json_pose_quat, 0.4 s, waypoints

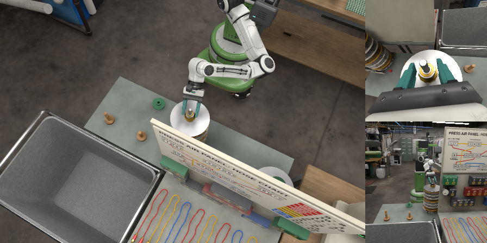R 907 54 353, 77 18 -62, 23 -97 0, 53. Base. Camera 1382 263 1548, -33 -17 -93, -44 90 -1
{"arm": {"position": [0.907, 0.054, 0.353], "rotation": [0.050, -0.893, -0.104, -0.436], "gripper": 0.053}, "base": [0.000, 0.000, 0.000]}

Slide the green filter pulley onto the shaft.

{"arm": {"position": [0.872, 0.032, 0.369], "rotation": [0.049, -0.893, -0.102, -0.436]}}
